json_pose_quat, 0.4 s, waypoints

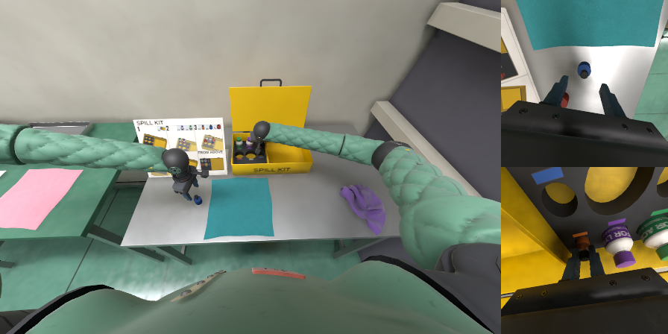R 857 -123 61, 53 -3 -84, 5 100 0, 17. L 523 214 107, 0 0 -100, -95 31 0, 59. Base. Head -5 52. Camera 139 -5 752, 61 -6 -79, -9 -100 0
{"right": {"position": [0.857, -0.123, 0.061], "rotation": [0.279, 0.025, 0.960, -0.008], "gripper": 0.017}, "left": {"position": [0.523, 0.214, 0.107], "rotation": [0.001, 0.586, -0.810, 0.001], "gripper": 0.059}, "base": [0.000, 0.000, 0.000], "head": [-0.090, 0.905]}

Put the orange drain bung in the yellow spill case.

{"right": {"position": [0.857, -0.122, 0.060], "rotation": [0.283, 0.024, 0.959, -0.008], "gripper": 0.032}, "left": {"position": [0.523, 0.214, 0.097]}}
